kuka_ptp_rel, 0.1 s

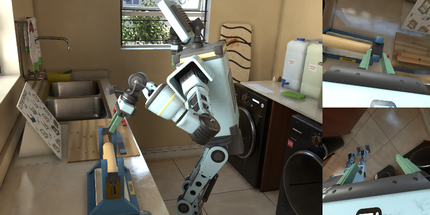R joints 140 86 -85 134 -59 116 -125, 248 -376 294, 0 0 -100, 0 -100 0, 110. L joints -28 59 77 120 70 -98 23, 282 628 206, 44 22 -87, 46 -89 1, 30. Torso joints 483. Base. Camera -174 1678 666, 23 -92 -31, -97 -25 3

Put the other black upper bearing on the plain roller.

L: PTP_REL {A1 -0.15, A2 -0.94, A3 -1.47, A4 0.25, A5 -0.98, A6 1.44, A7 -0.17}
L: GRIP(0.1)
